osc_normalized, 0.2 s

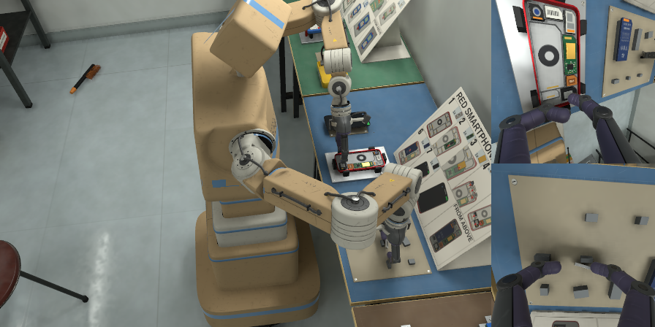R 373 -379 14, 0 1 -100, 0 100 1, 40, tips 0 -24 130, 0 32 133. L 317 -75 53, 0 -47 -88, 0 -88 47, 0, tips 0 0 146, 0 -11 109. Base. Camera 24 -1007 1201, -1 64 -77, 99 -9 -9

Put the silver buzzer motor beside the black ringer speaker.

[0.000, -0.028, -0.003, 0.000, 0.000, 0.000, 0.55, 0.000, 0.000, 0.000, 0.000, -0.019, -0.004, 0.000, 0.002, 0.000, 0.000, 0.000, 0.000, 1.00, 0.000, 0.000, 0.000, 0.000, 0.000, 0.000, 0.000, 0.000, 0.000]
